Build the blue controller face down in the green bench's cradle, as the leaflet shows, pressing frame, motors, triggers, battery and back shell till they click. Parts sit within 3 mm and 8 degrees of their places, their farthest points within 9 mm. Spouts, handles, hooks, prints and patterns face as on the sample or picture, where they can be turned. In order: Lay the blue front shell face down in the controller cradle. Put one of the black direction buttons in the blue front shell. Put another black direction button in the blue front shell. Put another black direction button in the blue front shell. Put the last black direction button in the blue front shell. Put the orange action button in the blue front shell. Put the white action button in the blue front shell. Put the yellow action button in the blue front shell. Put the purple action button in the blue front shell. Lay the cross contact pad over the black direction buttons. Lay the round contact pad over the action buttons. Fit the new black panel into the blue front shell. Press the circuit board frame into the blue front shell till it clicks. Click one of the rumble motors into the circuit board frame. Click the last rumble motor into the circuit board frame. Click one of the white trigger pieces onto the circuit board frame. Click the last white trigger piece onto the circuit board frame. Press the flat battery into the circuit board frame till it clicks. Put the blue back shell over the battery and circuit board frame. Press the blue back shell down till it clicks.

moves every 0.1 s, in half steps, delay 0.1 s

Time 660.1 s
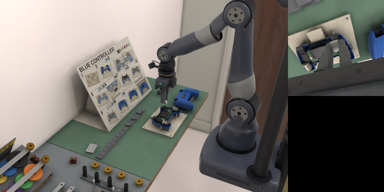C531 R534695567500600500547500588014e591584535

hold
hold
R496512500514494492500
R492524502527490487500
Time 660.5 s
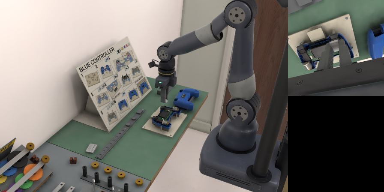C531 R534695567500600501546499589014e592584535

R494526501522492490500
R500520500
R500512500502500499500
R498504497498500501500
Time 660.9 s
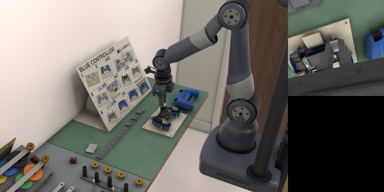C531 R533700567506599514542485590014e586585535

R501502497483500507500
R503502501473500513500
R502506503479500512500
R501512502
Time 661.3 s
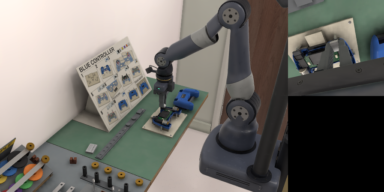C531 R533701567500600501542499591014e587585537

hold
hold
R503502501
R503498501499500498510
R503498501499500498507
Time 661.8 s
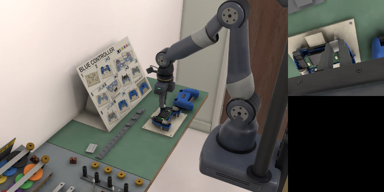C531 R533701567499600500542501591014e587585537

R500498500
hold
hold
hold
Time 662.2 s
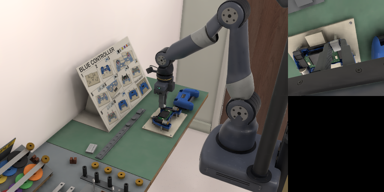C531 R533701567500600499542501591021e586585538

R503488501
R502478503
R501468518501502502500
R501466538498502505500
R501478575496500509500
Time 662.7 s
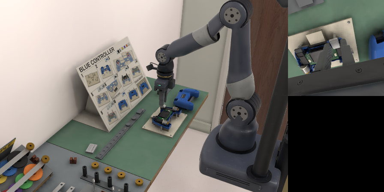C531 R533697568499600500542501591021e589584537

R502494606495500512500
R501504621494502515500
R502506623494502515500
R501506625494502515500
